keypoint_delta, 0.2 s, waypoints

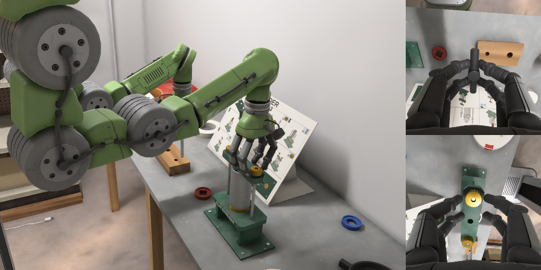R 134 511 825, 0 100 0, -82 0 -57, 36, tips 18 -26 147, 18 26 147, -18 26 147, -18 -25 146. L -56 585 1142, 0 100 -1, -47 1 88, 8, tips 19 13 146, 18 -11 146, -18 -11 146, -18 12 146. Base. Camera 756, 1 46 89, 100 -2 0

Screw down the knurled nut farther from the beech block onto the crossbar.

R494501494478499513520499486t500499500i500500500m500500500r500500500 L500500500504500494497500507t500484493i500522489m500523488r500477489 B500500500
